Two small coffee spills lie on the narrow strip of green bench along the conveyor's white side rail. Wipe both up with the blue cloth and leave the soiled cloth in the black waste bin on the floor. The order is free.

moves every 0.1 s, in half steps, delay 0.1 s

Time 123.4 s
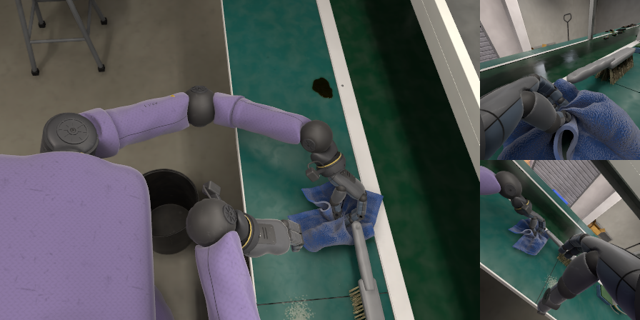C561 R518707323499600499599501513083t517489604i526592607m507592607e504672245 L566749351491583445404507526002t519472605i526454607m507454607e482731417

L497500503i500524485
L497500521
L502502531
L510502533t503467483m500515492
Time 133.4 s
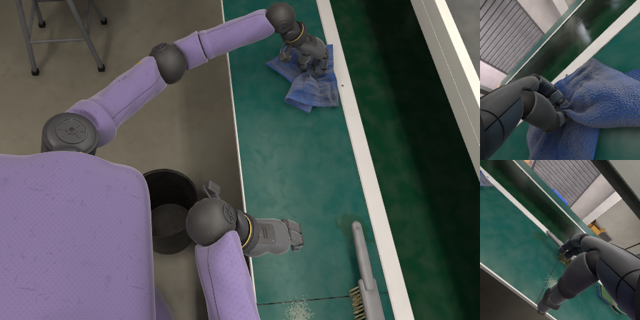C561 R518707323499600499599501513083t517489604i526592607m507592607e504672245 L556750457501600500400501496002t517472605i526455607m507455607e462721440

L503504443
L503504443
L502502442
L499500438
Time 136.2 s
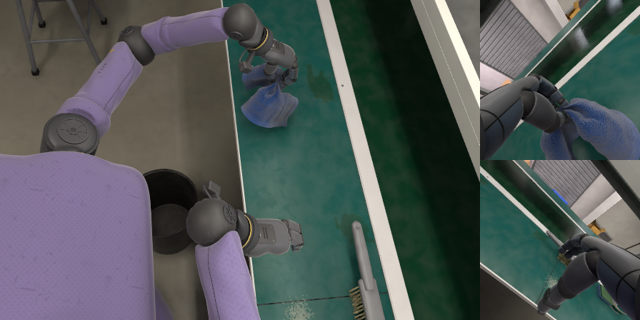C561 R518707323499600499599501513083t517489604i526592607m507592607e504672245 L531724429500600500400500496002t517472605i526455607m507455607e444717449

hold
hold
hold
hold
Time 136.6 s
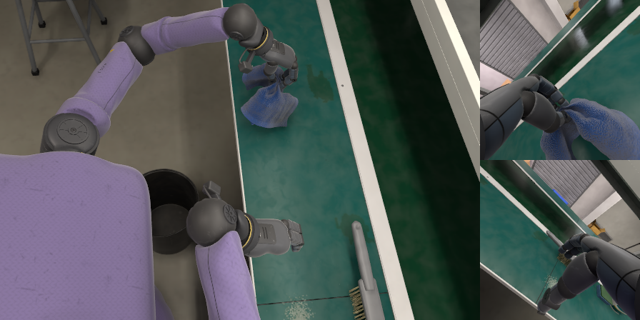C561 R518707323499600499599501513083t517489604i526592607m507592607e504672245 L531724429500600500400500496002t517472605i526455607m507455607e444717449

hold
hold
hold
hold
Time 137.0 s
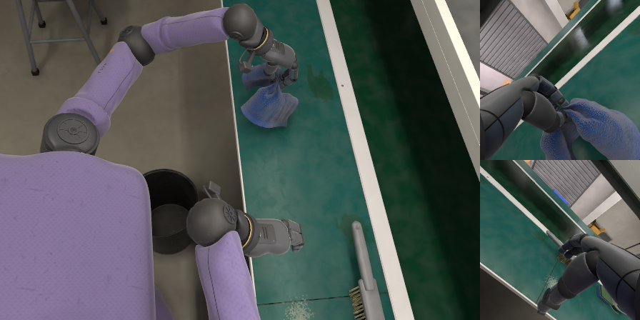C561 R518707323499600499599501513083t517489604i526592607m507592607e504672245 L531724429500600500400500496002t517472605i526455607m507455607e444717449

hold
hold
hold
L482498496500500504500
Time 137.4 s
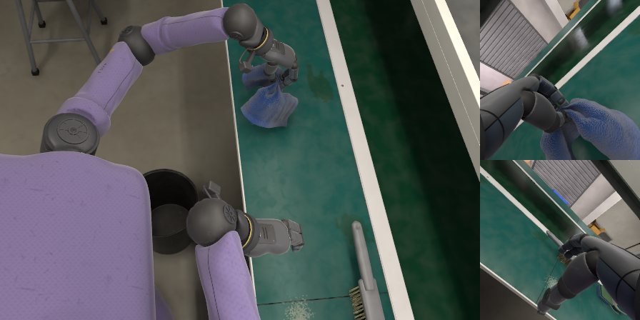C561 R518707323499600499599501513083t517489604i526592607m507592607e504672245 L531724429500600500400500496002t517472605i526455607m507455607e444717449

L462502496500500509500
L436506496501500513500
L415510495501500518500
L398514492502500521500
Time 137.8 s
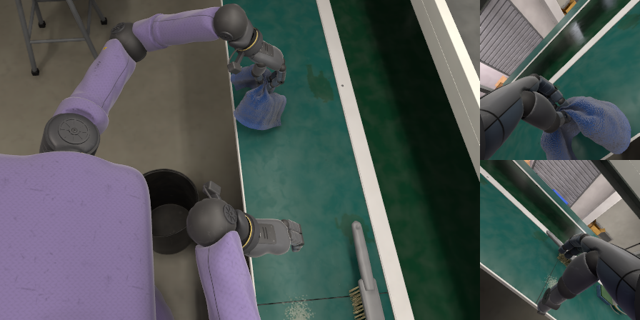C561 R518707323499600499599501513083t517489604i526592607m507592607e504672245 L520726429492600500400493496002t517472605i526455607m507455607e439715451

L394516493501502522500
L394520493500502524500
L396526493502502525500
L400538493502502525500
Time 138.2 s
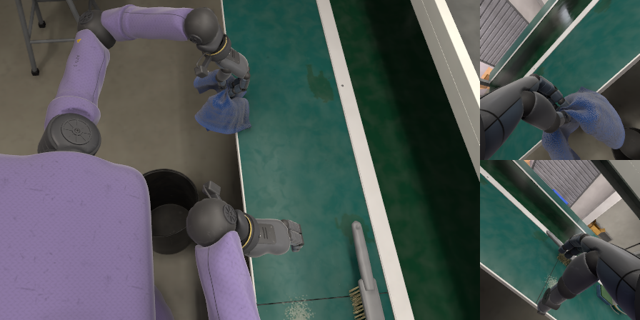C561 R518707323499600499599501513083t517489604i526592607m507592607e504672245 L498730428476597502403476497002t517472605i526455607m507455607e422709454

L407552494502500525500
L415566495500500520500e429456486
L424578495499500513500
L437586494499500506500
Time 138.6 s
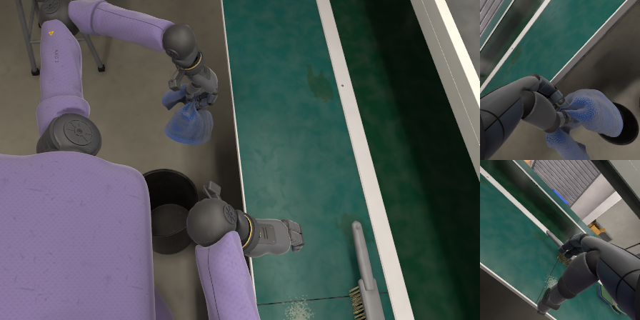C561 R518707323499600499599501513083t517489604i526592607m507592607e505672245 L478743427462592503408462497002t517473605i526456607m507455607e404698452

L450594495499502506500
L458600497499502506500
L462600496499500506500
L465600495499500506500
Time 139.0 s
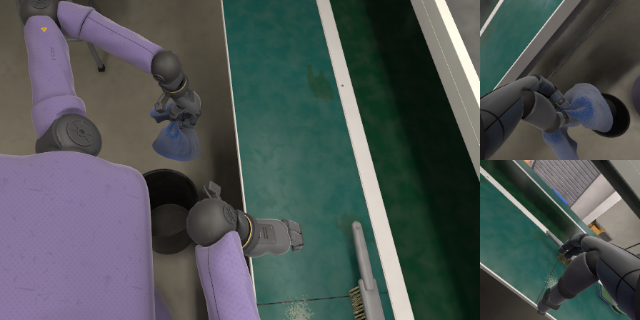C561 R518707323499600499599501513083t517489604i526592607m507592607e505672245 L468765426457590502410457498002t517473606i526456607m507456607e397692449

L465602495499500506500
L462600496499500506500
L460600496500500504500
L458600497501500503500
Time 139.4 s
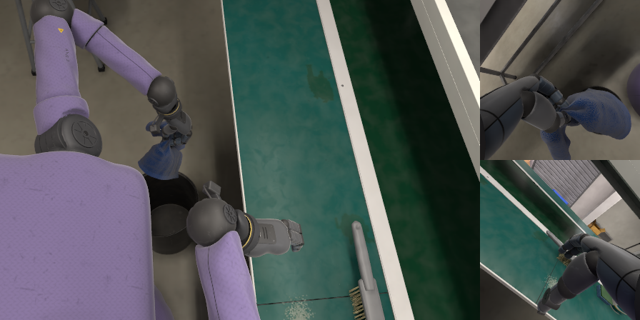C561 R518707323499600499599501513083t517489604i526592607m507592607e505672245 L460787425453588501412453498002t517473606i526456607m507456607e401695451

L458600497
L456596496502500501500
L454596495
L453596497503500499500
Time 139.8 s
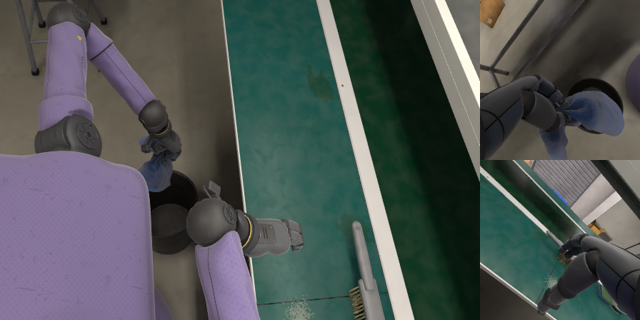C561 R518707323499600499599501513083t517489604i526592607m507592607e505672245 L451809425452588501412452498002t517473606i526456607m507456607e407703453

L455598498503498499500
L460598498503498499500
L469596497
L477592498503500499500
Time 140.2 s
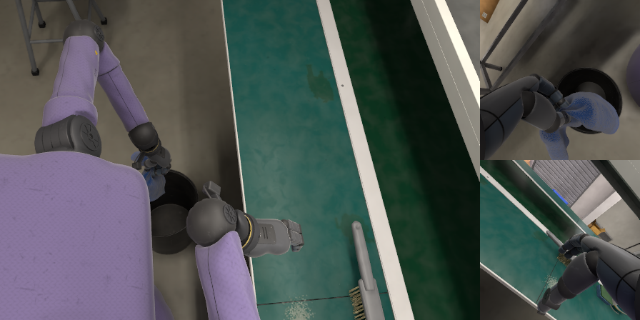C561 R518707323499600499599501513083t517489604i526592607m507592607e505672245 L442831424452588502412452496002t517473606i526456607m507456607e412716453

L481588498504500500500
L487586499e528574482
L491586500e528574477
L497586501e524574471
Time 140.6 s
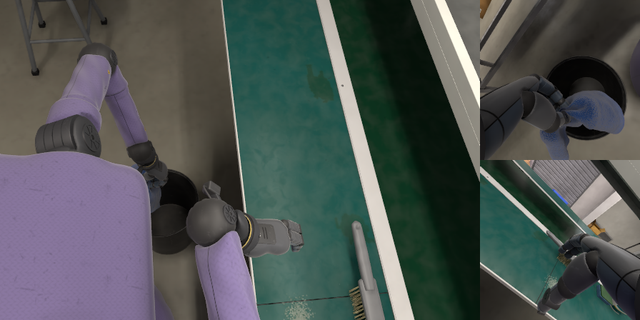C561 R518707323499600499599501513083t517489604i526592607m507592607e505672245 L438852424452588503412452495002t517473606i526456607m507456607e417732450

L496586500503498499500
L500586500
L500586500
L502584501502500501500
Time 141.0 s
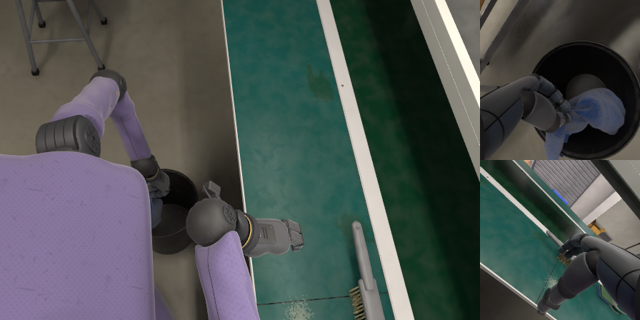C561 R518707323499600499599501513083t517489604i526592607m507592607e505672245 L438871423452588503412453494002t517473606i526456607m507456607e421748443

L499580502
L499564502503500499500
L499542502
L502520501
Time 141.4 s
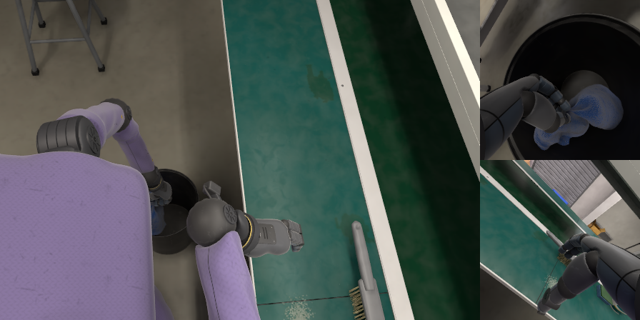C561 R518707323499600499599501513083t517489604i526592607m507592607e505672245 L438887423452588503412453493002t517473606i526456607m507456607e423763431

hold
hold
hold
hold
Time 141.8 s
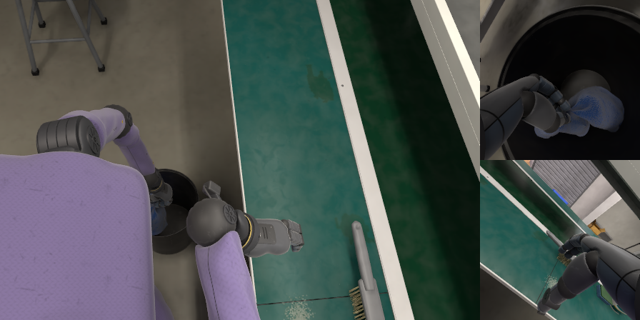C561 R518707323499600499599501513083t517489604i526592607m507592607e505672245 L438889423453588504412453493002t517473606i526456607m507456607e423766428

hold
hold
L499498502
hold
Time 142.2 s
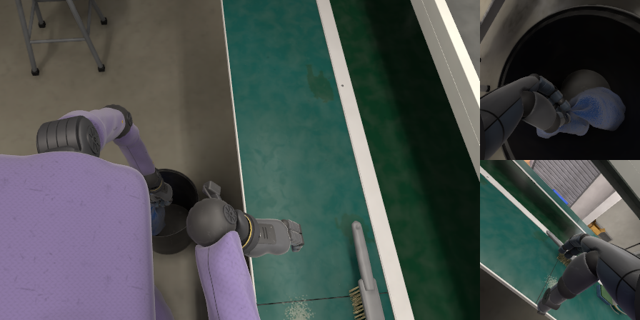C561 R518707323499600499599501513083t517489604i526592607m507592607e505672245 L438889424453588504412453493002t517473606i526456607m507456607e423766428

hold
hold
hold
hold
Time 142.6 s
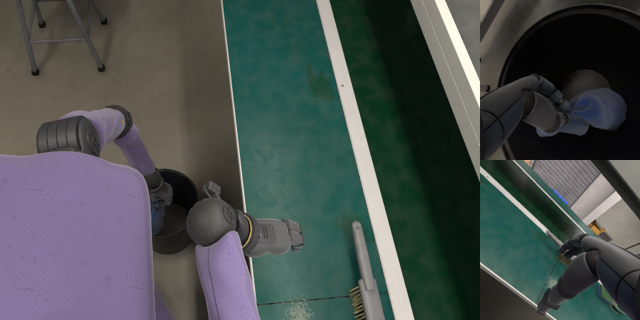C561 R518707323499600499599501513083t517489604i526592607m507592607e505672245 L438889424453588504412453493002t517473606i526456607m507456607e424766428

hold
hold
hold
hold
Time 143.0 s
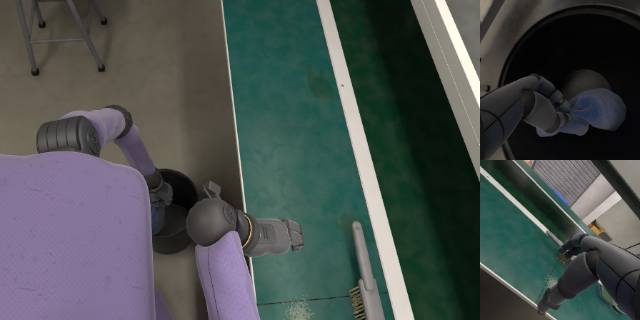C561 R518707323499600499599501513083t517489604i526592607m507592607e505672245 L438889424453588504412453493002t517473606i526456607m507456607e424766428

hold
hold
hold
hold
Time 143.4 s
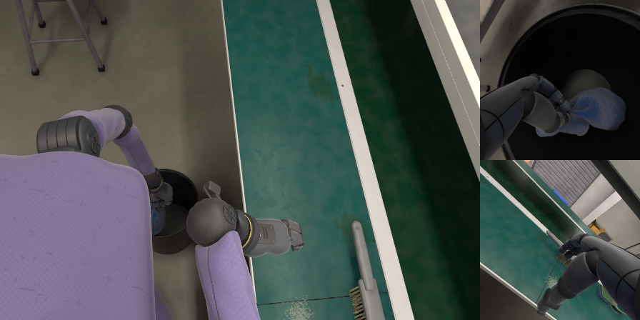C561 R518707323499600499599501513083t517489604i526592607m507592607e505672245 L438889424453588504412453493002t517473606i526456607m507456607e424766428

hold
hold
hold
hold
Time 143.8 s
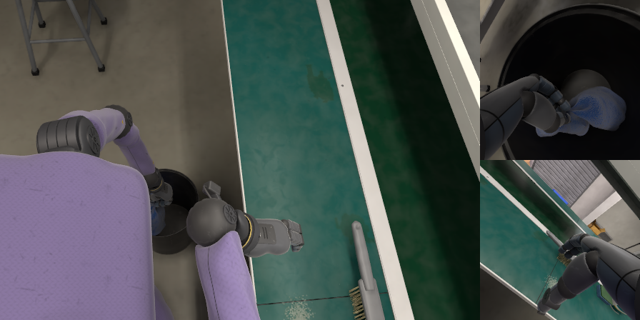C561 R518707323499600499599501513083t517489604i526592607m507592607e505672245 L438889424453588504412453493002t517473606i526456607m507456607e424766428

hold
hold
hold
hold
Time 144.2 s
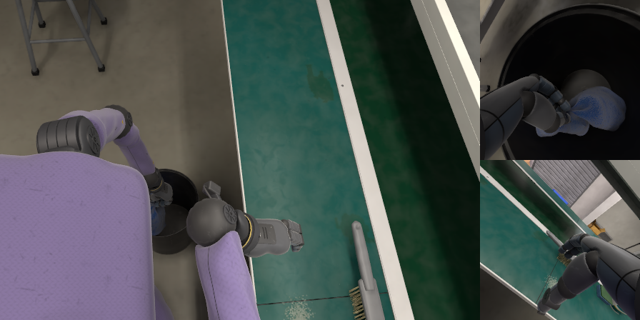C561 R518707323499600499599501513083t517489604i526592607m507592607e505672245 L438889424453588504412453493002t517473606i526456607m507456607e424766428

hold
hold
hold
hold
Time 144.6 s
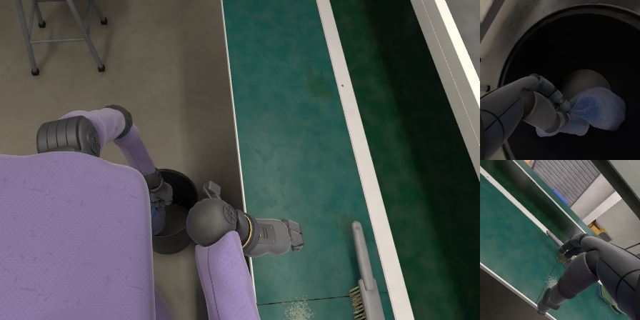C561 R518707323499600499599501513083t517489604i526592607m507592607e505672245 L438889424453588504412453493002t517473606i526456607m507456607e424766428

hold
hold
hold
hold
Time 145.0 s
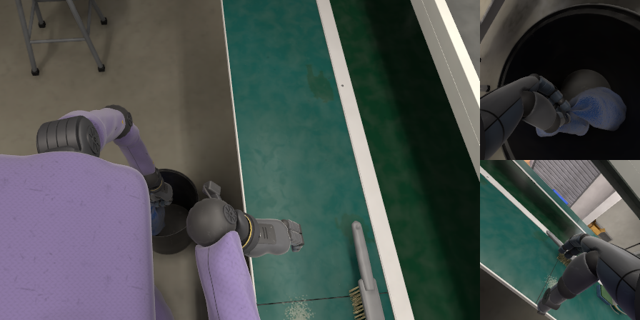C561 R518707323499600499599501513083t517489604i526592607m507592607e505672245 L438889424453588504412453493002t517473606i526456607m507456607e424766428

hold
hold
L509500495499498497500
L519502491499498493500
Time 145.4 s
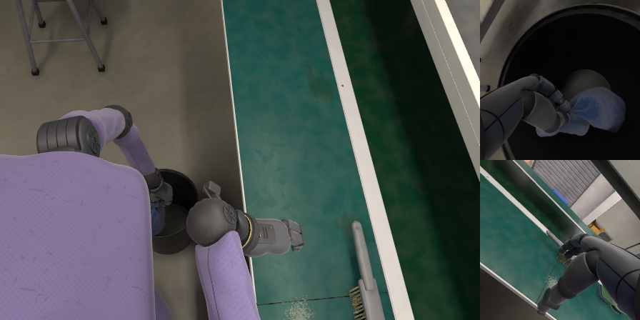C561 R518707323499600499599501513083t517489604i526592607m507592607e505672245 L438889424453588504412453493002t517473606i526456607m507456607e424766428

L530506487498498490500
L534508487497498488500
L532506488496498489500
L521504492497498492500
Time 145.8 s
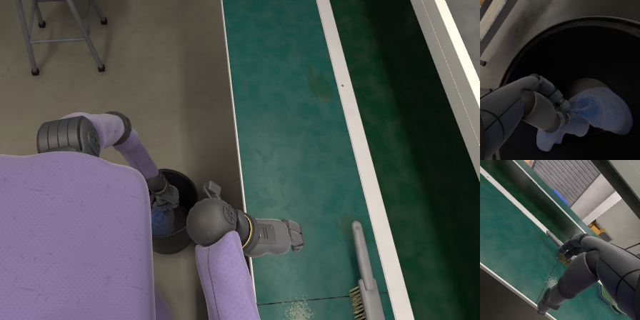C561 R518707323499600499599501513083t517489604i526592607m507592607e505672245 L445891421460591501409460492002t517473606i526456607m507456607e423769425

L513502495
L501498498501500498500
L501496498
hold
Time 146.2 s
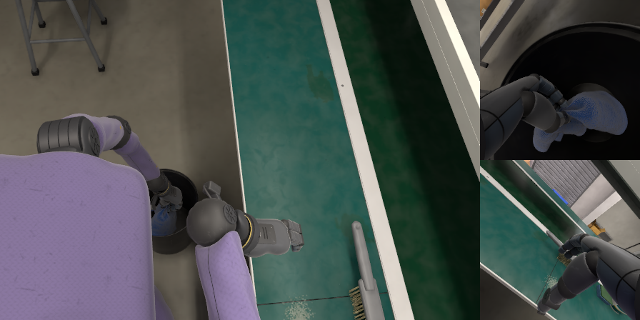C561 R518707323499600499599501513083t517489604i526592607m507592607e505672245 L447892420462593500408462492002t517473606i526456607m507456607e422771423

hold
hold
hold
hold
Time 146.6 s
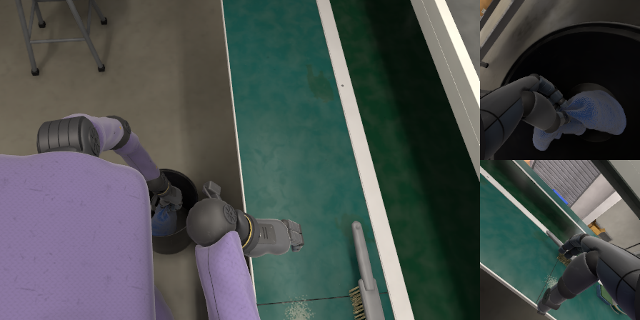C561 R518707323499600499599501513083t517489604i526592607m507592607e505672245 L448892420462593500408462492002t517473606i526456607m507456607e422771423

hold
hold
hold
hold
